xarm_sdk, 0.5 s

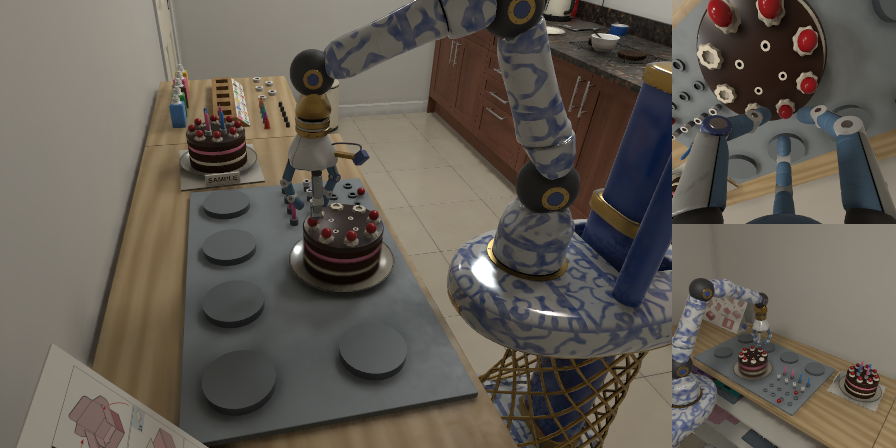R 495 -80 158, 0 0 -100, 86 51 0, 35, tips 0 -26 147, 22 13 146, -22 13 146. Base. Camera 631 716 645, -19 -82 -55, -98 21 2
arm.set_servo_cartesian([495.3, -80.0, 158.0, 180.0, 0.3, 120.5])
arm.set_gripper_position(211)
arm.move_thumb(0.0, -25.8, 146.6)
arm.move_index(22.0, 12.8, 146.2)
arm.move_middle(-22.3, 12.7, 146.2)
base.move(0.0, 0.0, 0.0)

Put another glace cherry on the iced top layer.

arm.set_servo_cartesian([456.2, -138.3, 163.1, 180.3, 0.1, 117.3])
arm.set_gripper_position(221)
arm.move_thumb(0.0, -26.2, 146.6)
arm.move_index(22.4, 13.4, 146.2)
arm.move_middle(-23.2, 13.0, 146.2)
base.move(0.0, 0.2, 0.0)
